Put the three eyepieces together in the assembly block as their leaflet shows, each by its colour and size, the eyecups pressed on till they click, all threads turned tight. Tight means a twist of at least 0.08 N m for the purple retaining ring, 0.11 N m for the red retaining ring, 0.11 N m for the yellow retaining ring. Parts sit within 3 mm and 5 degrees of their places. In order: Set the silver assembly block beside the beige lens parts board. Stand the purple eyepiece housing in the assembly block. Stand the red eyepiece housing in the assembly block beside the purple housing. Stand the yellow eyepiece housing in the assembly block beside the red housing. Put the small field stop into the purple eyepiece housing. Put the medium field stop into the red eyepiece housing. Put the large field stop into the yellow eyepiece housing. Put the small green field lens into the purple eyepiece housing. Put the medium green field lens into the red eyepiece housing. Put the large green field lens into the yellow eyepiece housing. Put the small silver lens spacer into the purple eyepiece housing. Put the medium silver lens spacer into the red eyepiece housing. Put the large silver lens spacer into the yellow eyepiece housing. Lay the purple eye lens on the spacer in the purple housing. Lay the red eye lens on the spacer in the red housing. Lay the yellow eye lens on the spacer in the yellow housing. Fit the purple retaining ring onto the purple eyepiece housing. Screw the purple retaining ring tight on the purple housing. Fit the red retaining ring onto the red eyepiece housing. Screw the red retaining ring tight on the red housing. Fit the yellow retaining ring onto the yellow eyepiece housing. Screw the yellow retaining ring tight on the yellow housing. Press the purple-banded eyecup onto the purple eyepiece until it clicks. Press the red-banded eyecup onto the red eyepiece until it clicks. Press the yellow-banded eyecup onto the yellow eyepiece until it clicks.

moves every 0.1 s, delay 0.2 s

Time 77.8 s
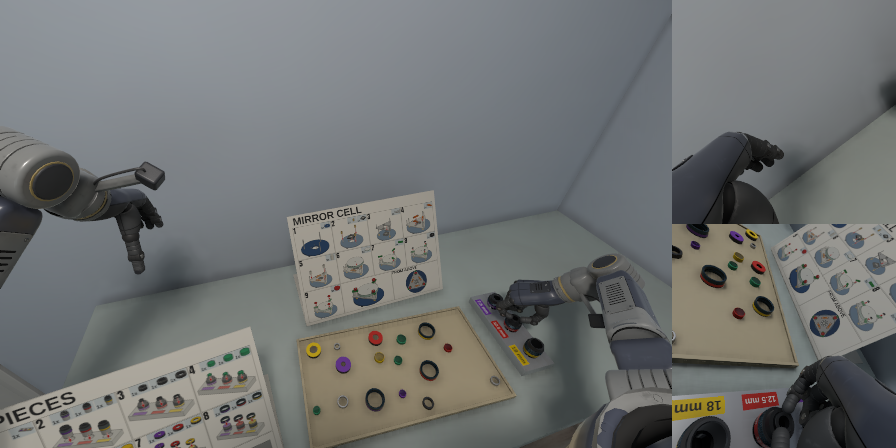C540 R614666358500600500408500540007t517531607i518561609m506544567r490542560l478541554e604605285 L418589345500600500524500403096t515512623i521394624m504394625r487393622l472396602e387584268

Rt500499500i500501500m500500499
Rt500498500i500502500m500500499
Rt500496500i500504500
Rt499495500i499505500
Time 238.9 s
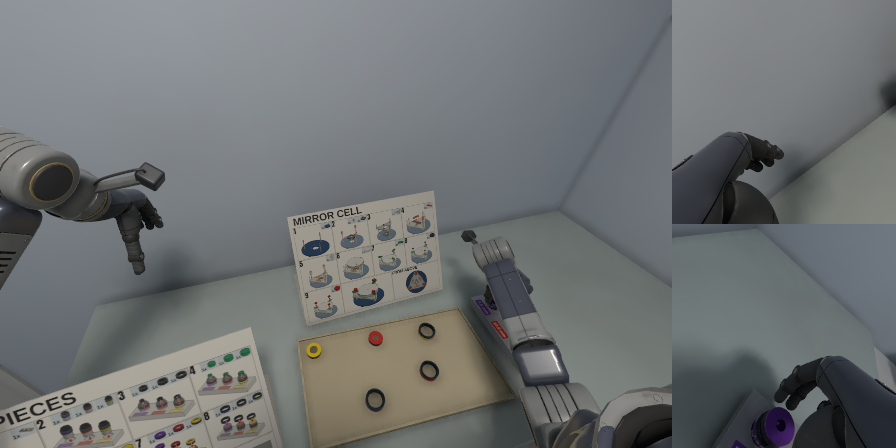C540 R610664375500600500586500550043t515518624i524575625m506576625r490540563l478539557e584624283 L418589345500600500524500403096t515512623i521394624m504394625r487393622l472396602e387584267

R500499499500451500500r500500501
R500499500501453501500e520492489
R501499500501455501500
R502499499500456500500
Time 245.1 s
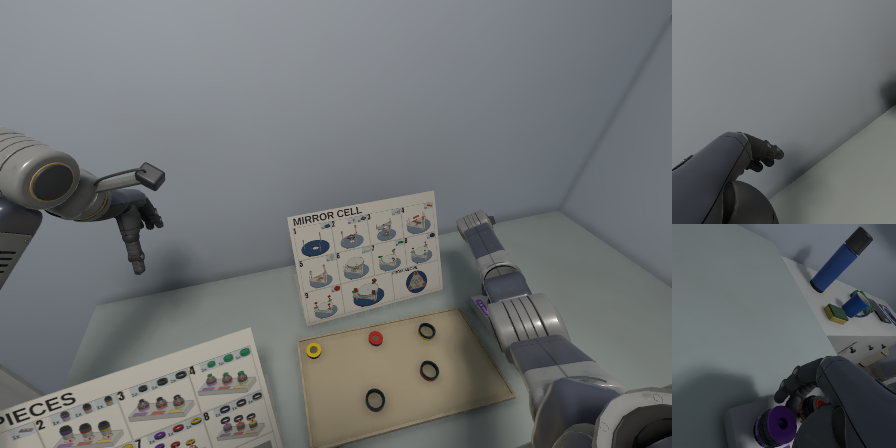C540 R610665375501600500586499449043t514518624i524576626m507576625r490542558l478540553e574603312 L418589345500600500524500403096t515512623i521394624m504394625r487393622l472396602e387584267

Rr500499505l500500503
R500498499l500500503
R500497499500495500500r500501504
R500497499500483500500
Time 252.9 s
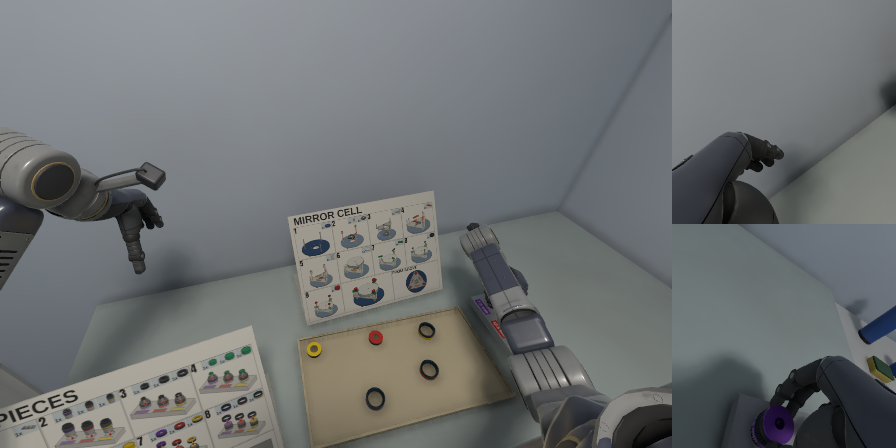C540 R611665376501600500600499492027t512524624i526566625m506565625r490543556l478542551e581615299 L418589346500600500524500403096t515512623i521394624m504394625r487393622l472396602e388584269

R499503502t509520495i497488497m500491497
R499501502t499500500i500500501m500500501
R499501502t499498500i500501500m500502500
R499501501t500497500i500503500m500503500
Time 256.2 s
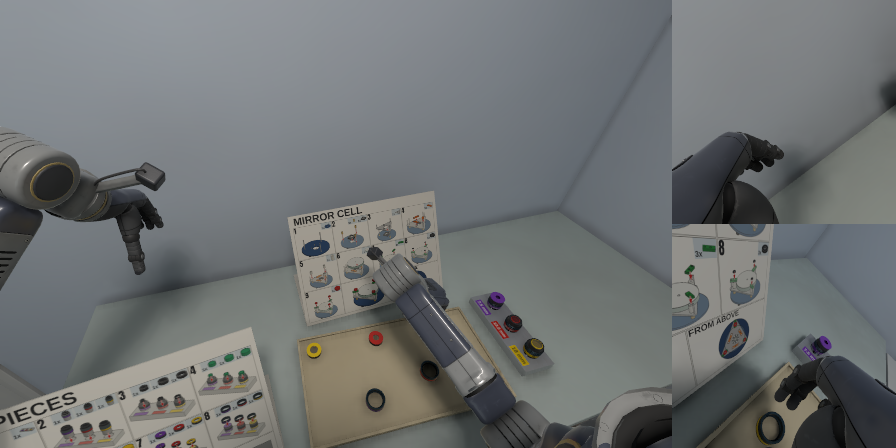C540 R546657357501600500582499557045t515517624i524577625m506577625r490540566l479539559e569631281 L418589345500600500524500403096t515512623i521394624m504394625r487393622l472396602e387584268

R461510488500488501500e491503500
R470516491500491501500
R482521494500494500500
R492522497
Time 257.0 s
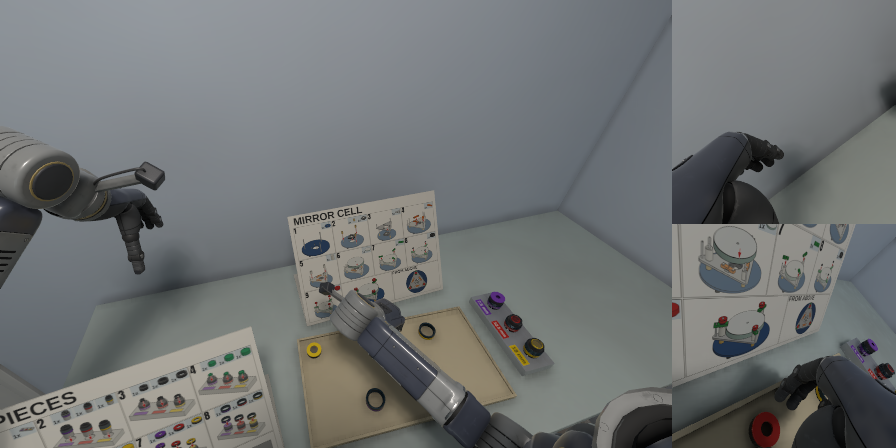C540 R526669351501600500569499572045t515517624i524577625m506577625r490540566l479539559e564634278 L418589345500600500524500403096t515512623i521394624m504394625r487393622l472396602e388584268

hold
R501506499
R501513499500500501500
R501513499
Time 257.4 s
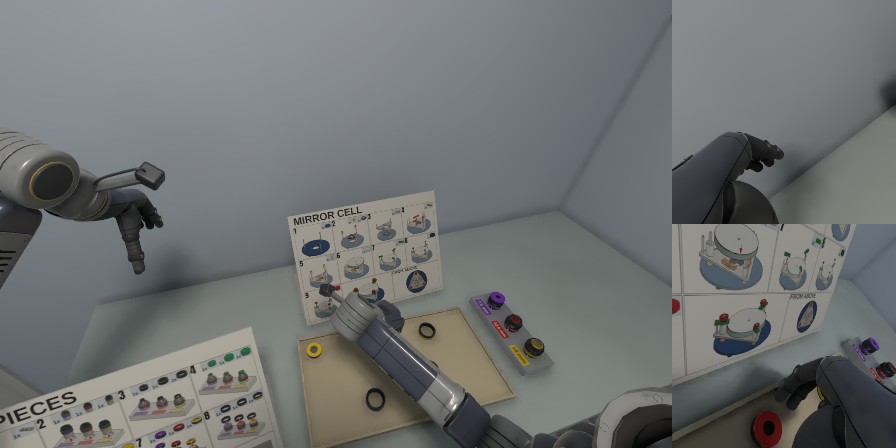C540 R526670351501600501569499572045t515517624i524577625m506577625r490540566l479539559e564634277 L418589345500600500524500403096t515512623i521394624m504394625r487393622l472396602e388584268

R501509499
R501505499
hold
hold
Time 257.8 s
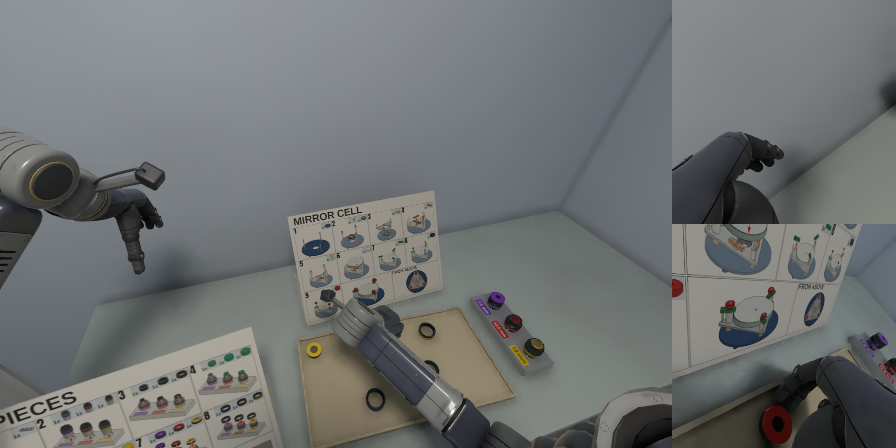C540 R526675351500600500569500572045t514517624i524576625m506577625r490540566l479539559e563635275 L418589345500600500524500403096t515512623i521394624m504394625r487393622l472396602e388584268

Rt501505500i500495500m500496500
hold
Rm500496500
Rt500505500i500495500m500496500
Ri500495500m500496500
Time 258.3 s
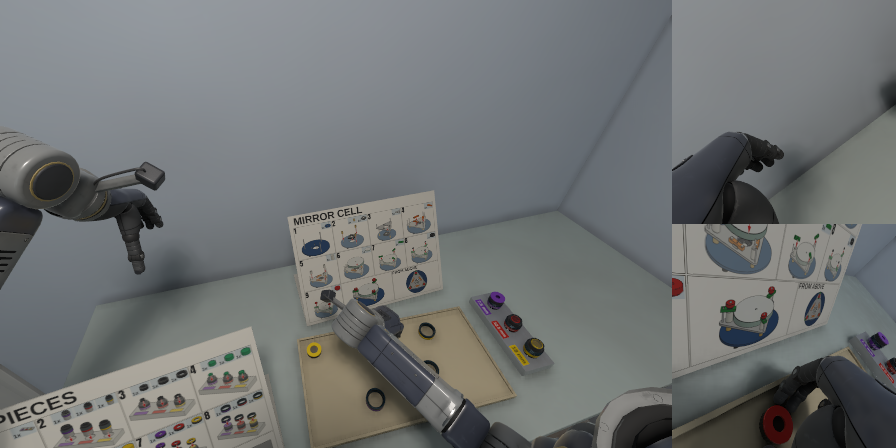C540 R526674351500600500569500572039t515519624i524572625m506573625r490540566l479539559e563635275 L418589345500600500524500403096t515512623i521394624m504394625r487393622l472396602e388584268

Rt500505500i500495500m500496500
Rt500506500i500495500m500496500
Ri499494500m500496500
Rt500502500i499499500m500496501
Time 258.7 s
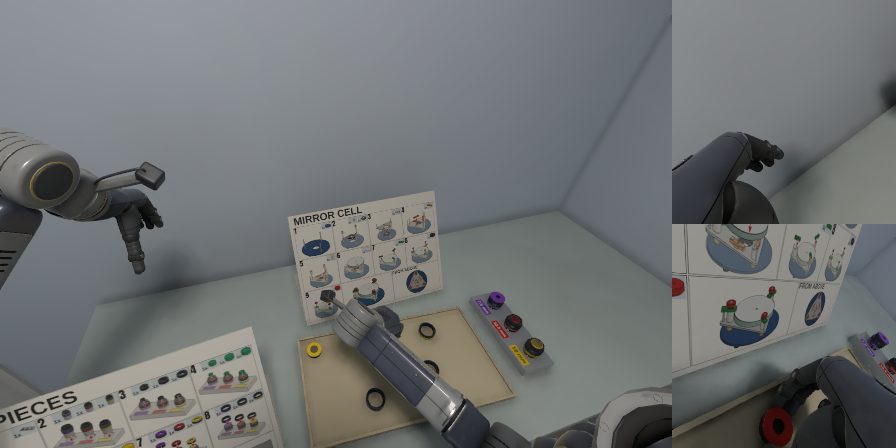C540 R526674351499600500569500572033t515520625i524567626m506568625r490540566l479539559e564635276 L418589345500600500524500403096t515512623i521394624m504394625r487393622l472396602e388584268

Rt501506499i499498499m500499500
Rt501512498i499496499m500498499r500500499l500500499
Rt502518496i499493498m500496497r500500497l500500497
Rt502518496i499492498m500494497
Rt501518496i499491498m500493498r500500497
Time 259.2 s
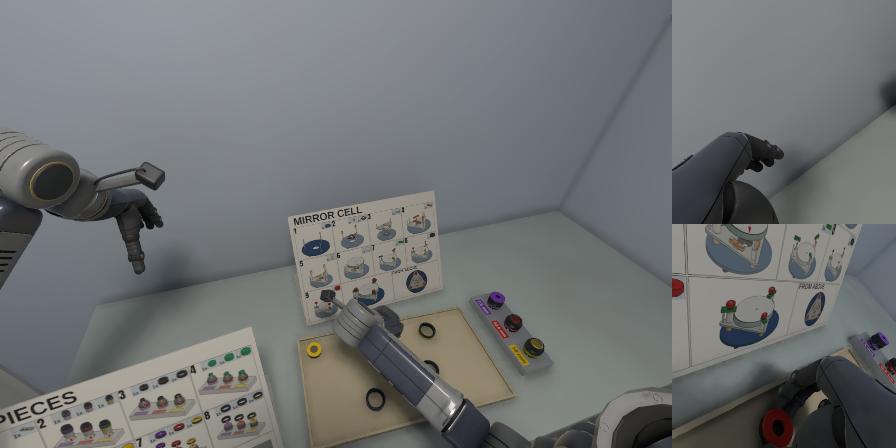C540 R526674351500600500569500572030t515521625i524566626m506567625r490540565l479539558e563635276 L418589345500600500524500403096t515512623i521394624m504394625r487393622l472396602e388584268

Rt501517496r500500497l501501498
Rl501501498
Rr500500497l501501498
R501497500r500500497l500500498
R501491500
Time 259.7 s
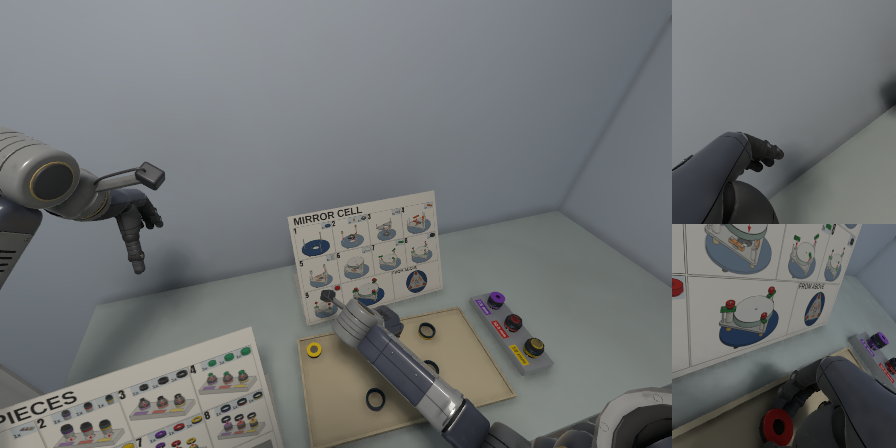C540 R526674351500600500569500572029t515522625i524566626m506567625r491540561l479540555e563635276 L418589345500600500524500403096t515512623i521394624m504394625r487393622l472396602e388584268

R502482500500499500500m500493497r499501497l500500498e504496508
R503475499500498500500e506495509
R509471499500495500500
R518470500500490500500r500501499l500501499
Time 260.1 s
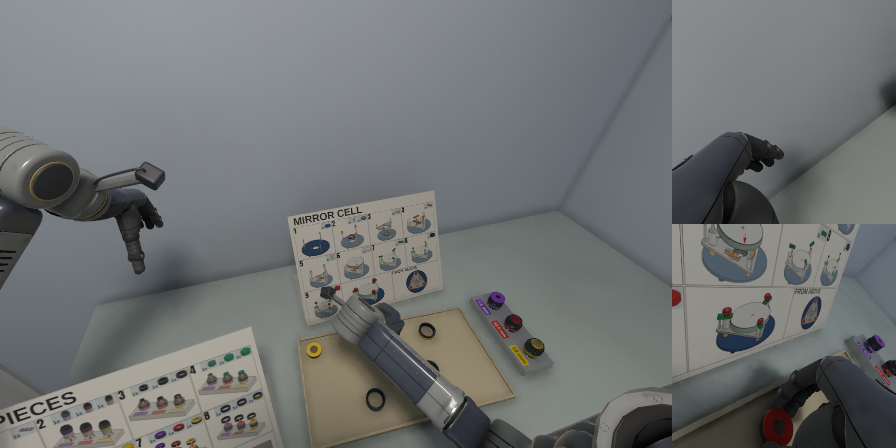C540 R527669351500600500568500573029t515522624i524566626m506567625r490541558l479540553e565634277 L418589345500600500524500403096t515512623i521394624m504394625r487393622l472396602e388584268

R525476501500485500500
R529485501500483500500
R531493501500482500500r500502499
R531497501500482500500e507503474
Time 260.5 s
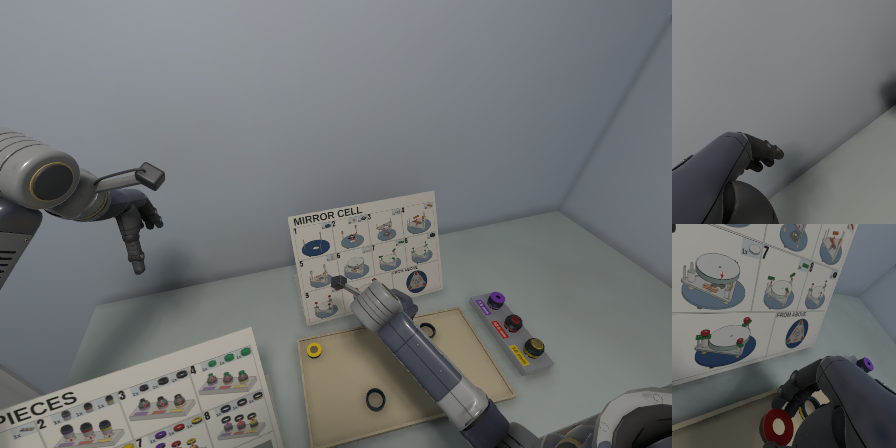C540 R535658352500600500555500584029t515522624i524566626m506567625r490541557l478541551e569635271 L418589345500600500524500403096t515512623i521394624m504394625r487393622l472396602e388584268

R530499501500482500500e507502477
R530500501500481500500e506501480
R531500502500481500500e508499485
R531500502501482500500e512497489
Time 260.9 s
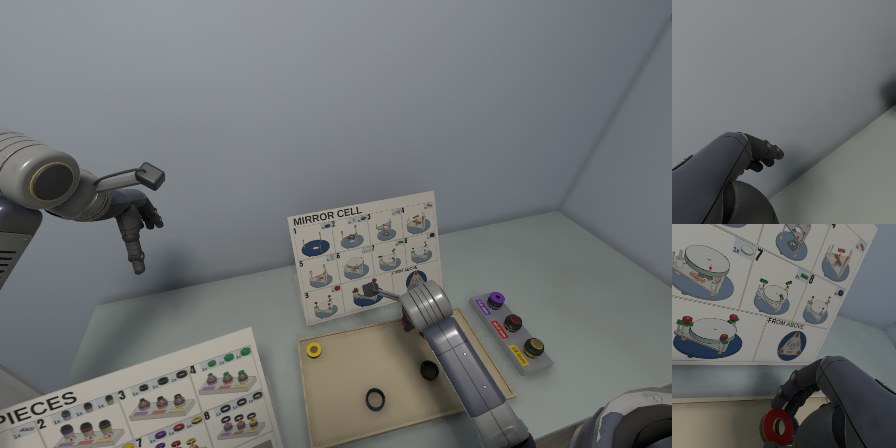C540 R548657353499600500530500595029t515522624i524566626m506567625r490543556l478541551e572636260 L418589345500600500524500403096t515512623i521394624m504394625r487393622l472396602e387584268

R531500501501482499500
R531500500500482499500
R531499501500482500500
R531500501500482500500
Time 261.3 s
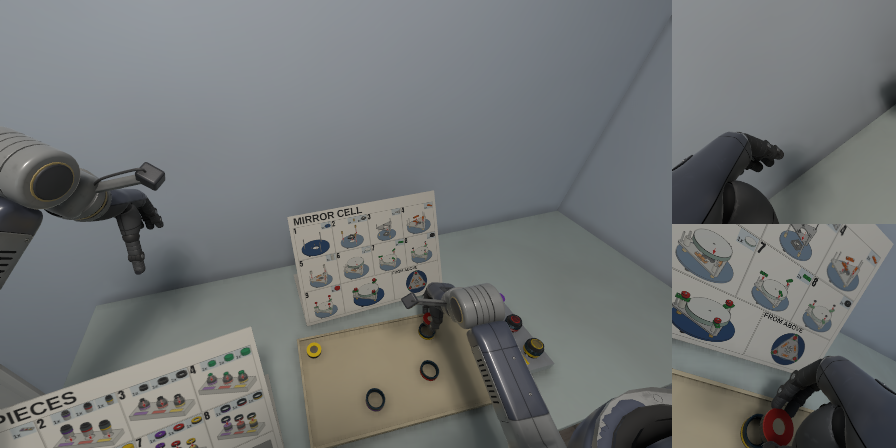C540 R562657354500600500502500600029t515522624i524566626m506567625r490543556l478541551e578634256 L418589345500600500524500403096t515512623i521394624m504394625r487393622l472396602e387584268

R531500501500481500500
R530500501500481500500
R530499501500482500500
R530499501500482500500
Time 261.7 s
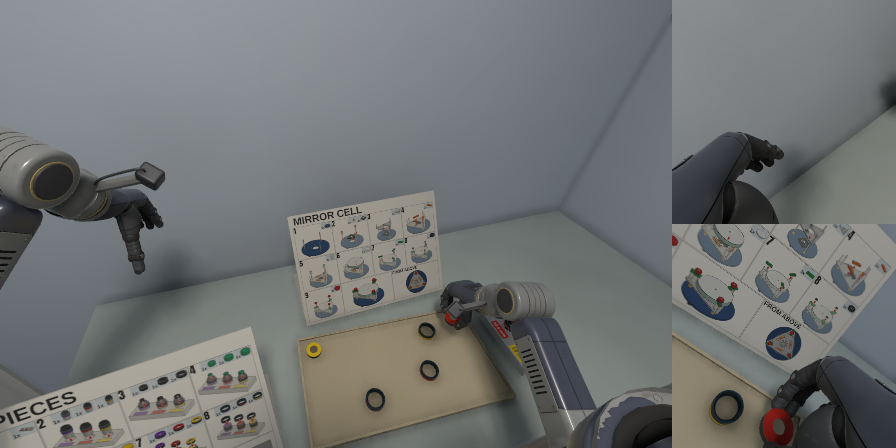C540 R575657355500600500474500597029t515522624i524566626m506567625r490543556l478541551e589628256 L418589345500600500524500403096t515512623i521394624m504394625r487393622l472396602e387584268

R529499501500482500500
R529500501500482501500e522479513
R530499501500481501500
R530499501500481500500
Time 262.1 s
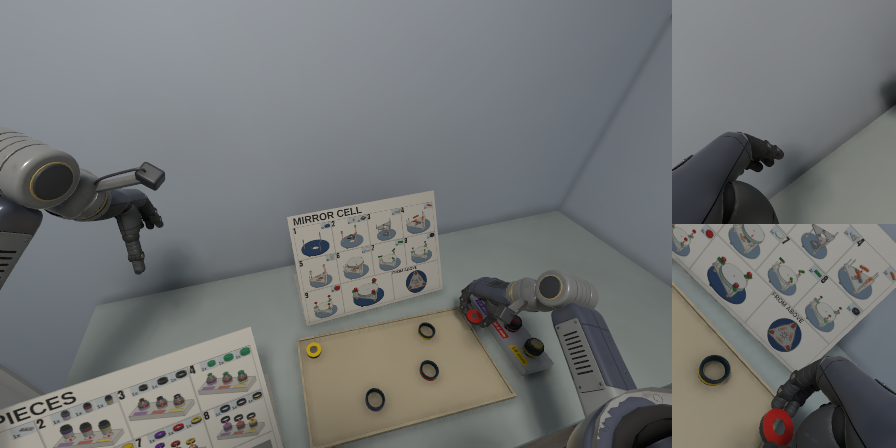C540 R589657356500600500449500586029t515522624i524566626m506567625r490543556l478541551e599620260 L418589345500600500524500403096t515512623i521394624m504394625r487393622l472396602e387584268

R530499502501482500500
R529500502501482500500
R529501501500482499500
R528502500500482499500
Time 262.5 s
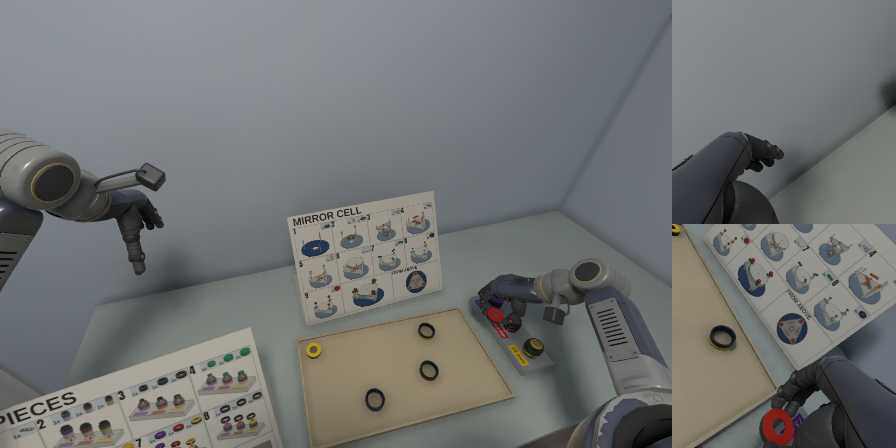C540 R602657357499600500427499569029t515522624i524566626m506567625r490543556l478541551e605611269 L418589345500600500524500403096t515512623i521394624m504394625r487393622l472396602e387584268

R523503500500485500500
R516506500500490500500
R509505500500495499500
R503502499
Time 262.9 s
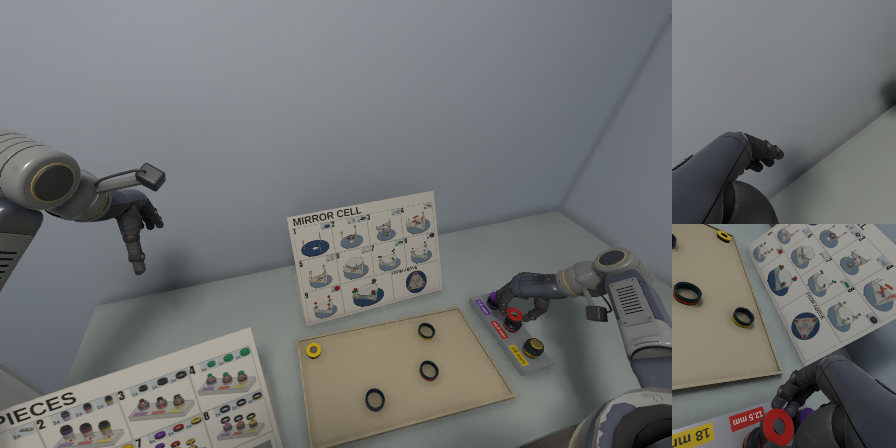C540 R613659358499600500413499549029t515522624i524566626m506567625r490543556l478541551e607603280 L418589345500600500524500403096t515512623i521394624m504394625r487393622l472396602e387584267

hold
Rt500516497
hold
hold
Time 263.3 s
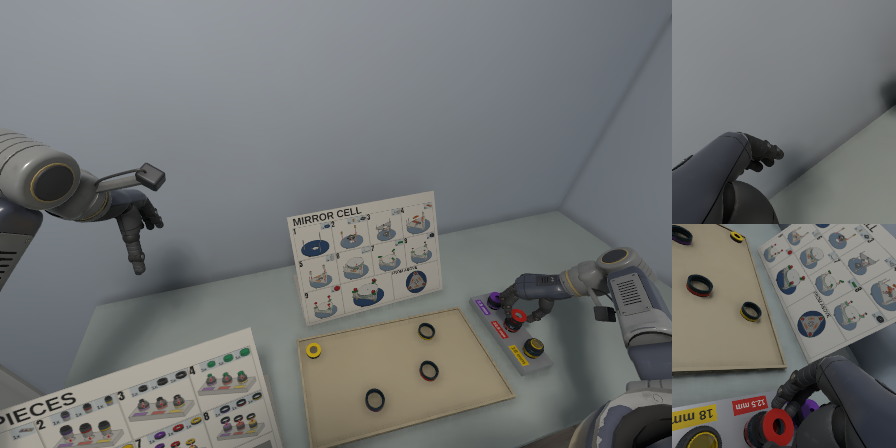C540 R615660358500600500412500547029t515522624i524566626m506567625r490543556l478541551e607603281 L418589345500600500524500403096t515512623i521394624m504394625r487393622l472396602e387584267

hold
R498499499
hold
hold
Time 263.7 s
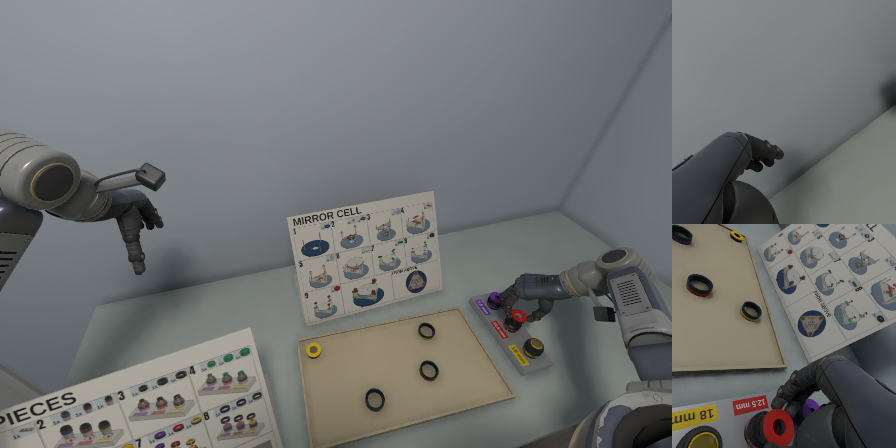C540 R615660358500600500412500547029t513522625i524566626m506567625r490543556l478541551e607603281 L418589345500600500524500403096t515512623i521394624m504394625r487393622l472396602e387584267

hold
R498501498t503517496
R498504497
R499505498
R499505499
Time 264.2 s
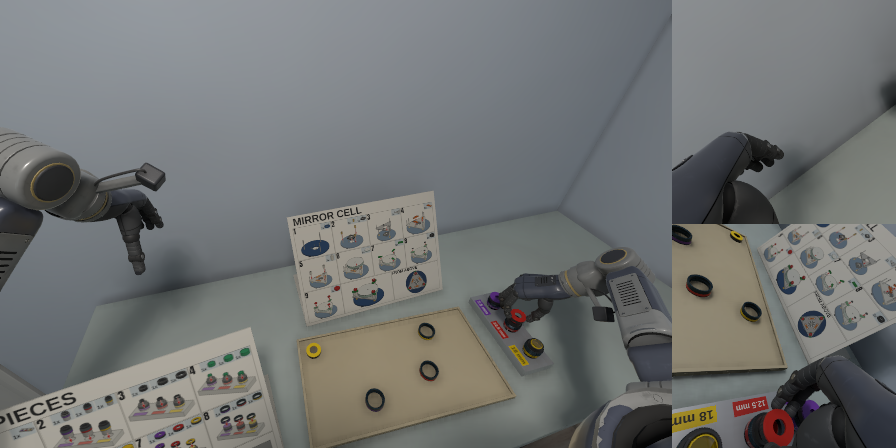C540 R614661358500600500412500547029t514522625i524566626m506567625r490543556l478541551e607603280 L418589345500600500524500403096t515512623i521394624m504394625r487393622l472396602e387584267

R499504499
R500504499
R500502499
hold
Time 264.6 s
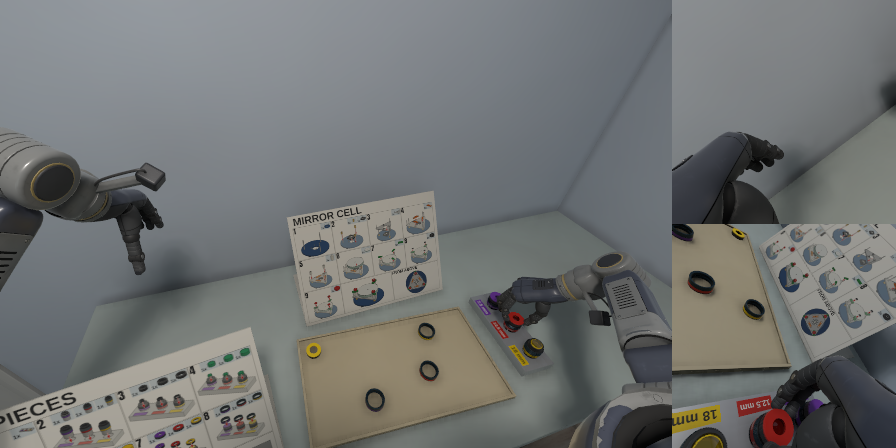C540 R614663358500600500412500547029t515522625i524566626m506567625r490543556l478541551e606604281 L418589345500600500524500403096t515512623i521394624m504394625r487393622l472396602e387584267

hold
hold
R499501498500521500500t501518496i499490497m500492498e502514476
R499502498500541500500t501519496
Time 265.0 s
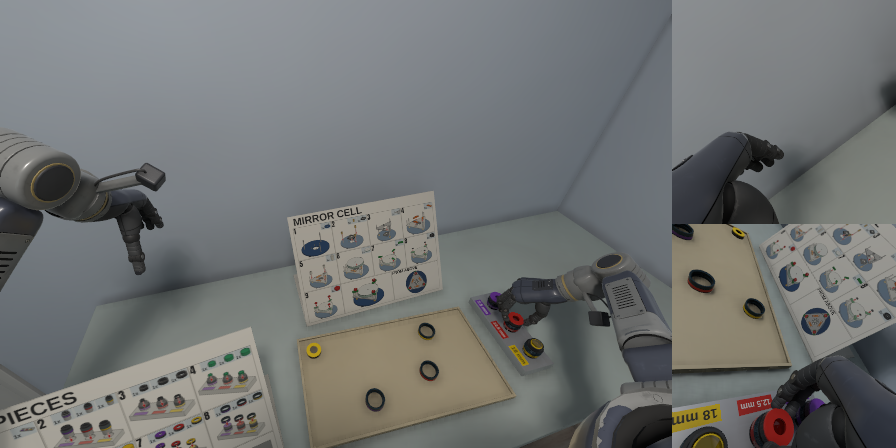C540 R614664358500600500412500547029t515522625i524566626m506567625r490543556l478541551e606604281 L418589345500600500524500403096t515512623i521394624m504394625r487393622l472396602e387584268

R500501498500549500500
R500501498500550500500m500491497
R499501498500550500500e482525468
R499501498500549500500
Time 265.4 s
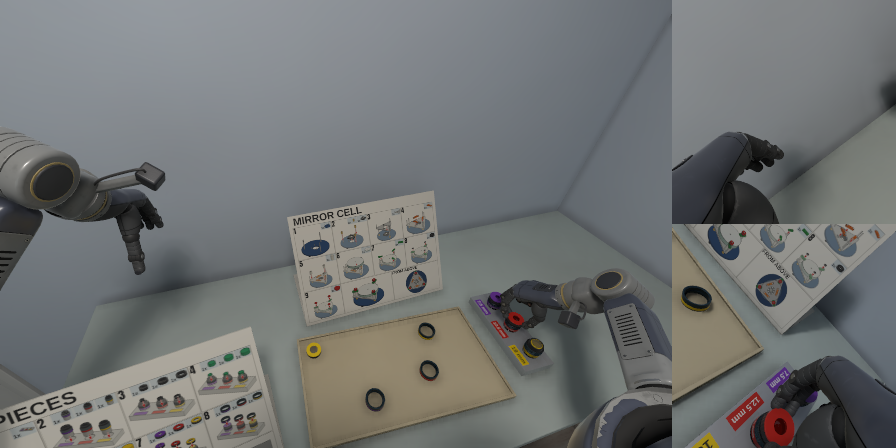C540 R614663358500600499460501592029t513523625i525565626m506568625r490543556l478541551e603616263 L418589345500600500524500403096t515512623i521394624m504394625r487393622l472396602e387584268

R499501498500548500500
R499501498500548500500t504518496
R499501498500549500500
R499501498500550499500
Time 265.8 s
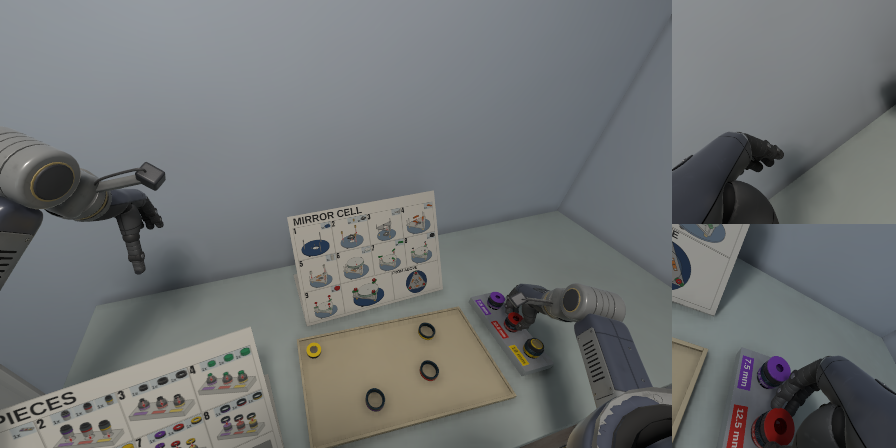C540 R614663358499600500531500595029t513523625i525566626m506568625r490543556l478541551e594625257 L418589345500600500524500403096t515512623i521394624m504394625r487393622l472396602e387584268

R499502498499550499500e488505525
R499501498499550500500
R499501498500551500500
R498501498500551500500e497488543
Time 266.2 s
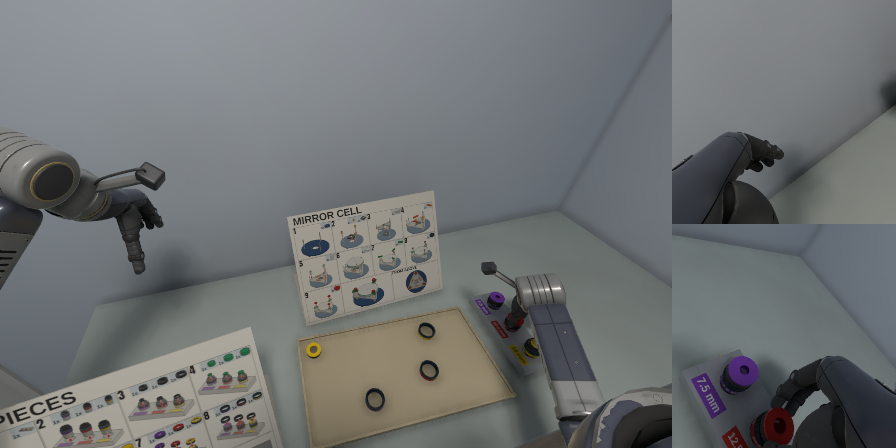C540 R615663358500600500587500549029t515523625i525566626m506568625r490543556l478541551e587628267 L418589345500600500524500403096t515512623i521394624m504394625r487393622l472396602e387584268

R498501498499550500500
R498501498499550500500
R498501498500551500500
R498501498500550500500e490472548
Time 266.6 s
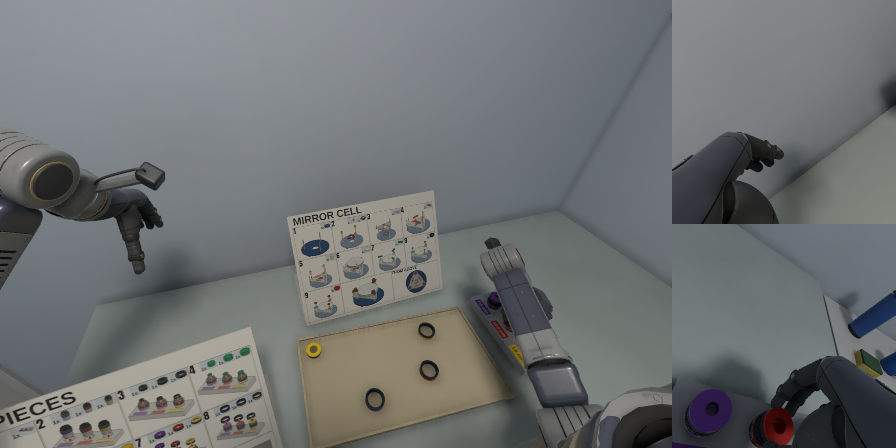C540 R615663358500600501597500476029t515523625i525566626m506568625r490543556l478541551e585622286 L418589345500600500524500403096t515512623i521394624m504394625r487393622l472396602e387584268

R498501499499547500500
R499501499500544501500
R498500498500534501500
R497500498500517500500
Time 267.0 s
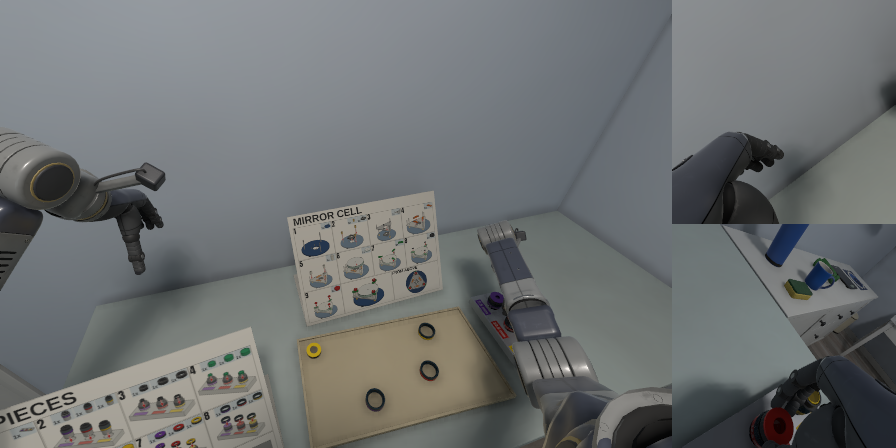C540 R615664358501600500557500418029t515523625i525566626m506568625r490543556l478541551e581609304 L418589345500600500524500403096t515512623i521394624m504394625r487393622l472396602e387584268

hold
hold
R499500499t501515497i498491498m499492498
R499499499500500501500t500506499i499497499m500497499
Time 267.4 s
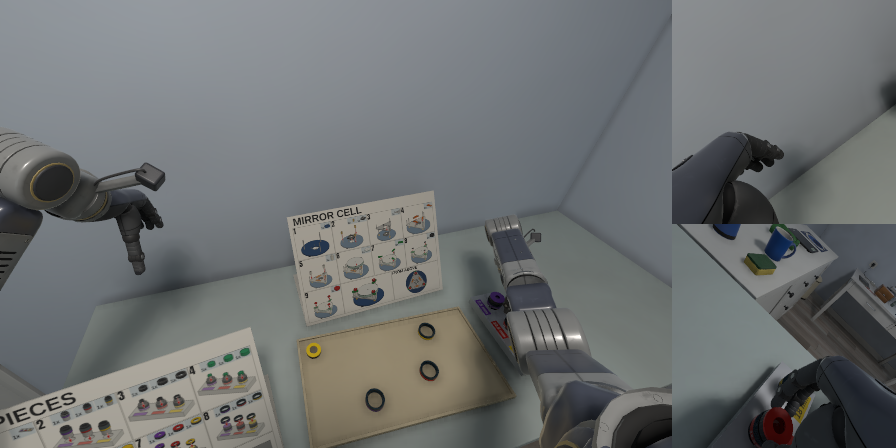C540 R614663358501600500544500410029t516523625i525566626m506567625r490543556l478541551e580605308 L418589345500600500524500403096t515512623i521394624m504394625r487393622l472396602e387584267

Rt500499500i500501500m500501500
R499500500500497500500t500498500i500502500m501502500
R500500500501482500500t500497500i500503500m500503500
R500499499501467500500t500496500i500503500m500504500
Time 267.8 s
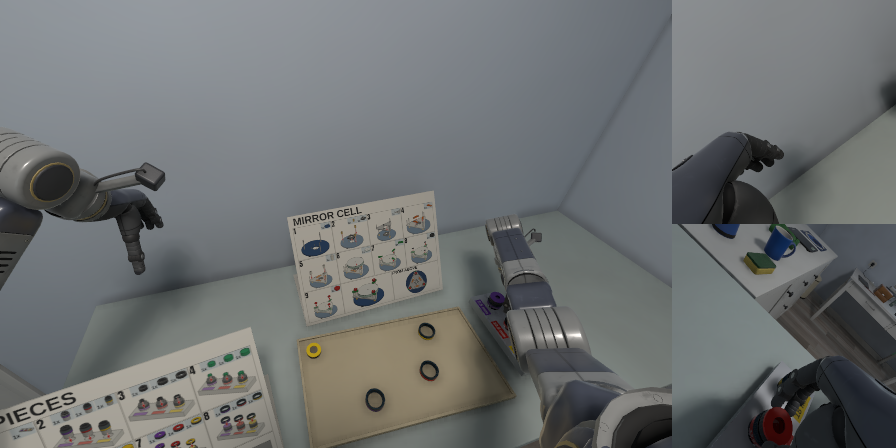C540 R614663358500600500545499411033t516521625i525568626m506569625r490543556l478541551e580605308 L418589345500600500524500403096t515512623i521394624m504394625r487393622l472396602e387584267

R499499498500458500500t500496500i499508500m500507500r500499502l500499503e510531463
R499499498500452500500m500505500r500498506
R499500498500449500500t499499500i499504500r500498504l501497504
R500499499500449500500r500497504l501499505
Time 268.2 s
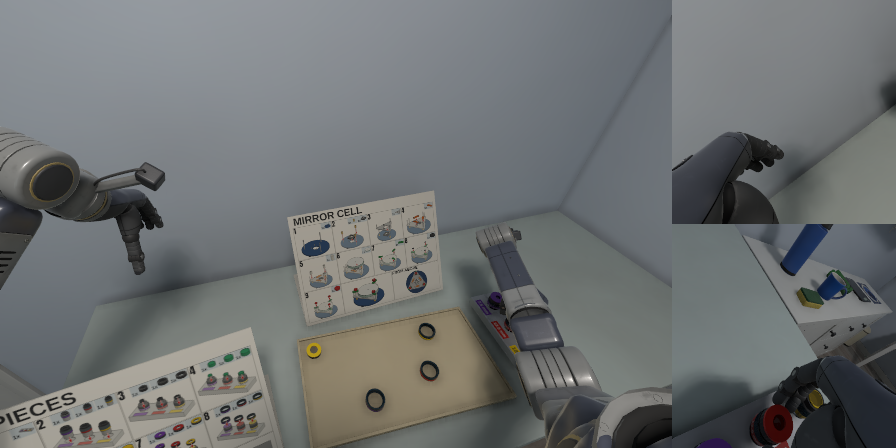C540 R614663358500600500588500453043t516517625i524576626m506576626r490542558l478541553e584618292 L418589345500600500524500403096t515512623i521394624m504394625r487393622l472396602e387584267

R499499499500449500500r500498504e508517455
R499499499500449500500t500501500
R499499499500449500500l500500502
R500499499500449500500r500501502e504506464
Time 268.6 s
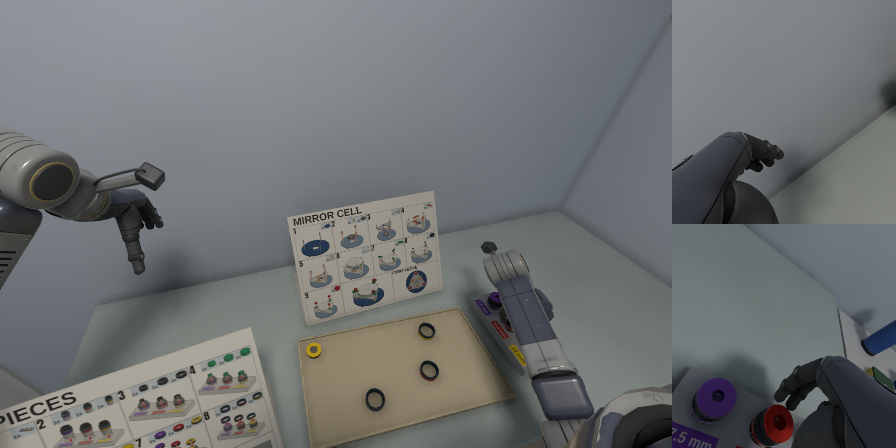C540 R614663358500600500596500528044t515517625i524577626m506576626r490539564l479539558e587627272 L418589345500600500524500403096t515512623i521394624m504394625r487393622l472396602e387584268

R500500499500449500500
R500500499500448501500e516493477
R501499499501449501500
R502499499501451501500
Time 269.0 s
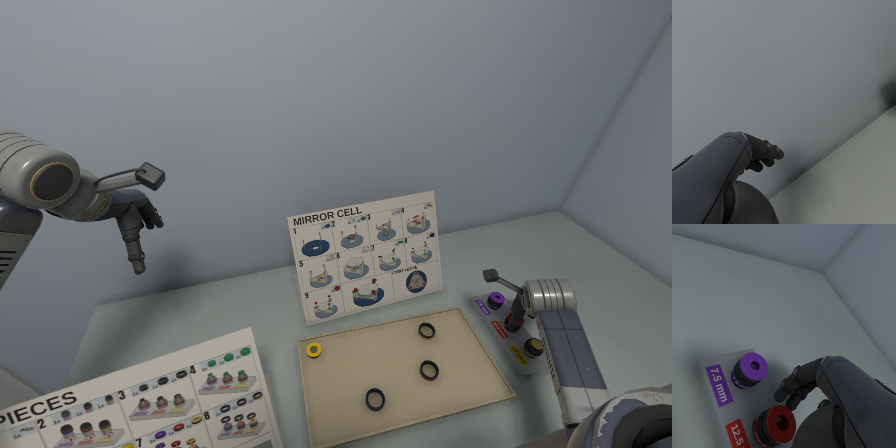C540 R614664358500600499548501588044t515518625i524577626m506576626r490540565l479539559e590627259 L418589345500600500524500403096t515512623i521394624m504394625r487393622l472396602e387584268

R502499499500451501500
R502499499500451501500
R501499499500450501500
R500499499500449501500
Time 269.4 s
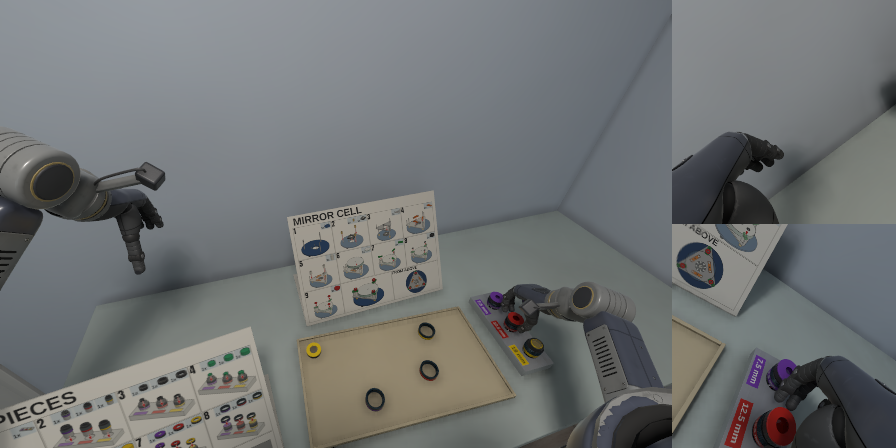C540 R614664358500600499476501597044t515518625i524577626m506576626r490540566l479539559e601618260 L418589345500600500524500403096t515512623i521394624m504394625r487393622l472396602e387584268

R500498500501450500500
R500498500501452500500
R499498499500457500500
R498497499500474500500
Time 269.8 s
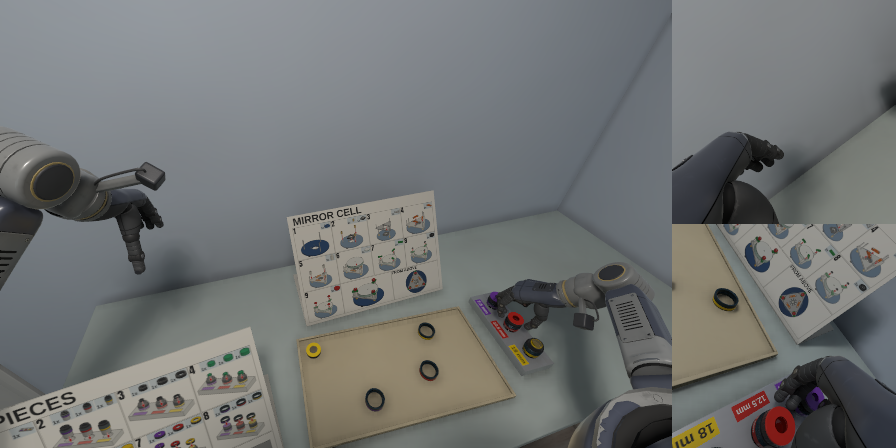C540 R614664358500600499416500554043t515518625i524577626m506576626r490540566l479539559e606605278 L418589345500600500524500403096t515512623i521394624m504394625r487393622l472396602e387584268

hold
R500499498500499500500
hold
hold
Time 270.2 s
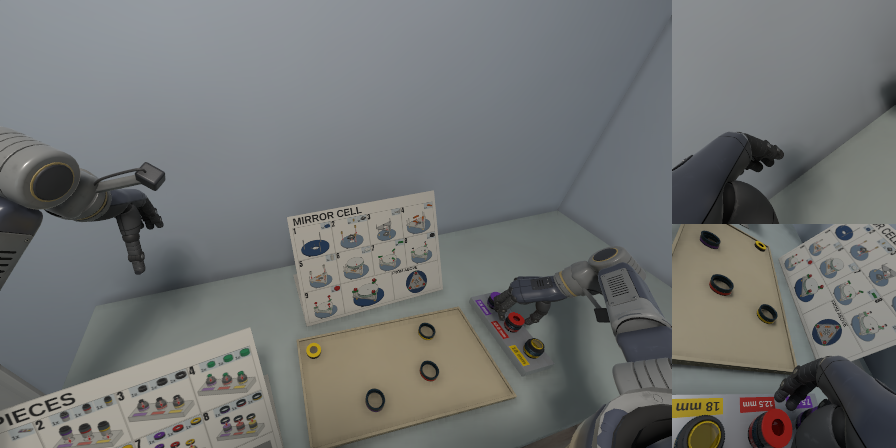C540 R614663358500600499406500533043t515518625i524577626m506576626r490540566l479539559e606600286 L418589345500600500524500403096t515512623i521394624m504394625r487393622l472396602e387584267

Rt500505500i500493500m500495500
Rt500506500
Rt500506500i500493500m500495500
Rt500506500i500492500m500494500
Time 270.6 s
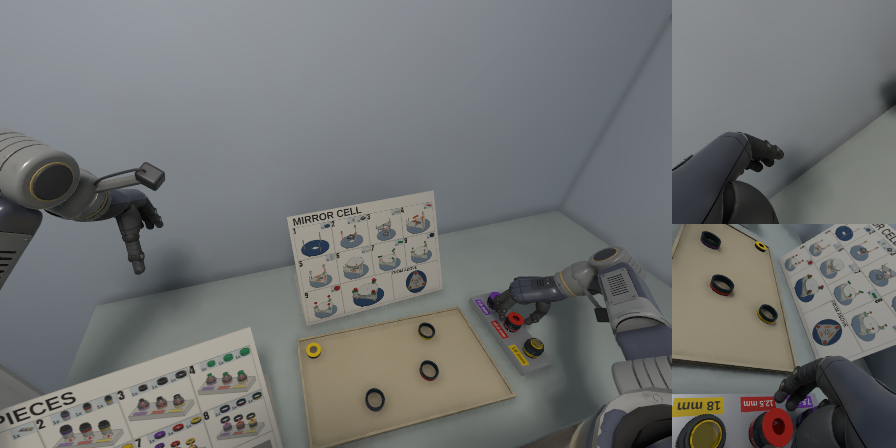C540 R614663358500600499406500534036t515521625i524572626m506573626r490540566l479539559e606600287 L418589345500600500524500403096t515512623i521394624m504394625r487393622l472396602e387584267

Rt500500499i500492499
Ri500497499m500494500
Rt501510498i499495498m500498499
Rt502519496i499494498m500497498r500500498l500500498
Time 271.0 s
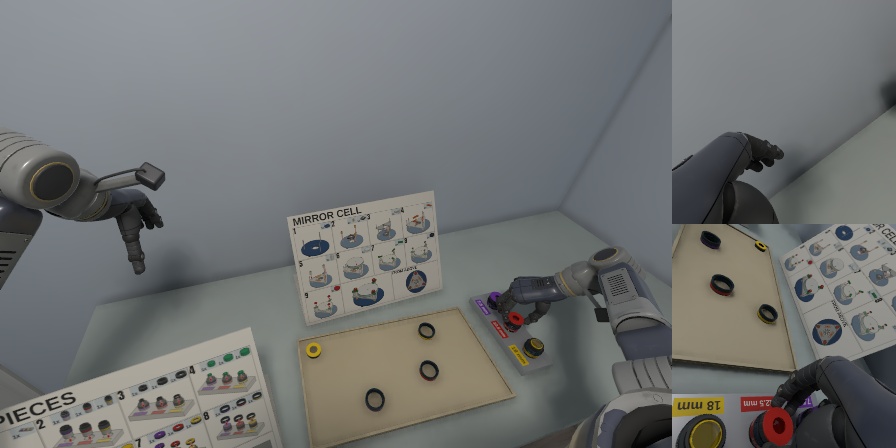C540 R614663358500600499406500534032t515520625i525566626m506568626r490540566l479539559e606600287 L418589345500600500524500403096t515512623i521394624m504394625r487393622l472396602e387584268

R500499498t502524495i498491498m500495497r500500497
R500500498t502521495m500493497l501500497
R499502499501503500500i498489497r500500497e502500497
R499502499500519500500t502518495i498488497m500492497r500500497l501501498
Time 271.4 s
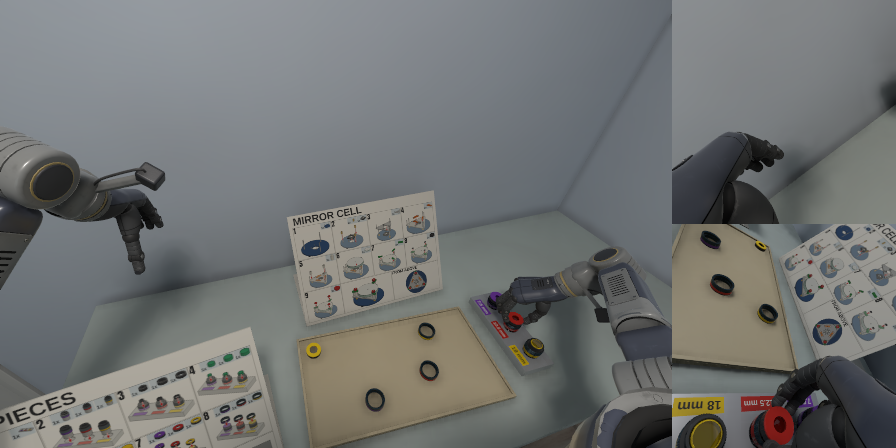C540 R614664358500600499406500534029t515524624i524568626m506569625r491540563l479539557e606600287 L418589345500600500524500403096t515512623i521394624m504394625r487393622l472396602e387584268

R499502498500536500500l500500498
R499501498500546500500t502519495r500500497l500500498
R499501498500550500500l500500498e491530452
R499501499500550499500r499501497l500501498
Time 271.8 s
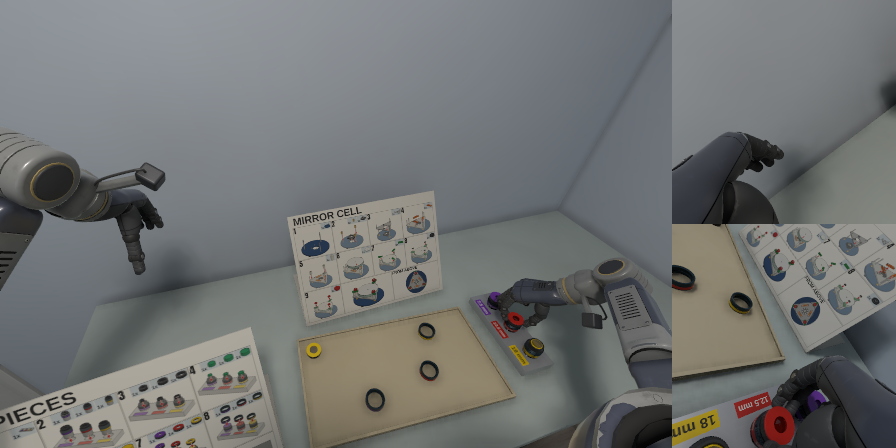C540 R614664358500600499430500572029t514523624i524567626m507568625r491540560l479540555e606609271 L418589345500600500524500403096t515512623i521394624m504394625r487393622l472396602e387584268

R499501499500549499500
R499501499501548500500
R499500499501547500500t504519495r500501499l500501498
R499500499500548500500
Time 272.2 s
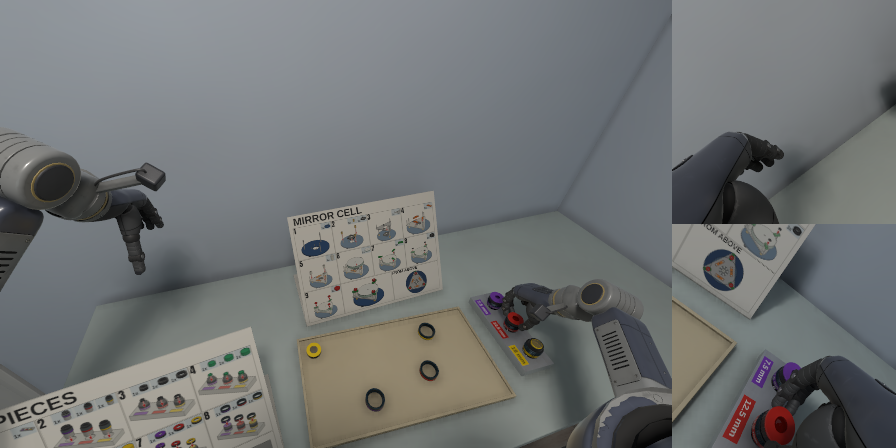C540 R614664358500600500497500600029t514523624i524567626m507569625r490541558l478541553e599620257 L418589345500600500524500403096t515512623i521394624m504394625r487393622l472396602e387584268

R499501499500549500500e478516509
R498500499499550499500r500501499
R498500498499551499500
R499501498500552500500e492499534
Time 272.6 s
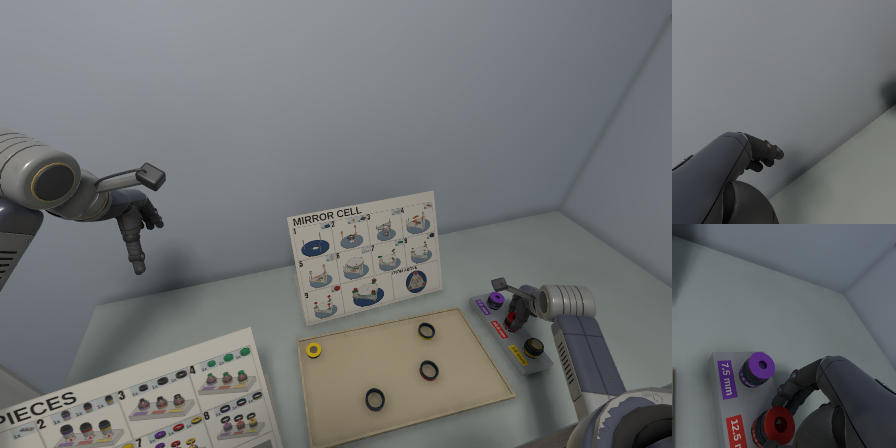C540 R614664358499600500564500577029t514524624i524567626m507569625r490541557l478541551e590627260 L418589345500600500524500403096t515512623i521394624m504394625r487393622l472396602e387584268

R499501498500552500500
R498500498499552500500
R498500499499552500500e495482550
R498500499499552500500
